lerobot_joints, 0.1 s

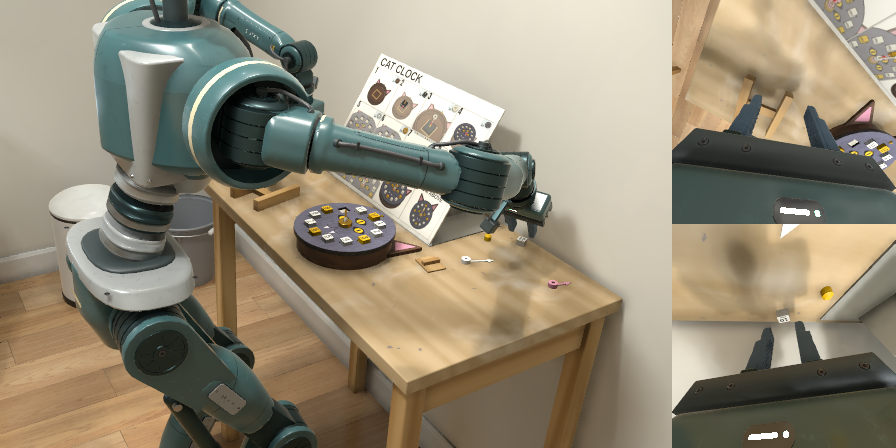R joints 80 41 -100 76 -104 37 18, 642 -213 826, 52 25 -81, -42 91 1, 31. L joints 103 55 -116 124 -92 73 -88, 367 214 878, -1 0 -100, 42 -91 0, 60. Torso joints 363. Base. Camera -382 -1105 1519, 48 74 -47, 85 -53 4
{"right_j1.pos": 79.9, "right_j2.pos": 41.1, "right_j3.pos": -100.3, "right_j4.pos": 76.2, "right_j5.pos": -104.0, "right_j6.pos": 37.2, "right_j7.pos": 18.1, "right_grip.pos": 28, "left_j1.pos": 103.1, "left_j2.pos": 54.9, "left_j3.pos": -115.8, "left_j4.pos": 123.7, "left_j5.pos": -91.6, "left_j6.pos": 73.5, "left_j7.pos": -87.8, "left_grip.pos": 54, "t1.pos": 362.7, "forward.pos": 0.0, "left.pos": 0.0, "turn_left.pos": 0.0}

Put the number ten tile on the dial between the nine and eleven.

{"right_j1.pos": 79.4, "right_j2.pos": 40.3, "right_j3.pos": -100.3, "right_j4.pos": 75.1, "right_j5.pos": -103.7, "right_j6.pos": 36.8, "right_j7.pos": 17.5, "right_grip.pos": 28, "left_j1.pos": 103.1, "left_j2.pos": 54.9, "left_j3.pos": -115.8, "left_j4.pos": 123.7, "left_j5.pos": -91.5, "left_j6.pos": 73.5, "left_j7.pos": -87.8, "left_grip.pos": 54, "t1.pos": 362.6, "forward.pos": 0.0, "left.pos": 0.0, "turn_left.pos": 0.0}
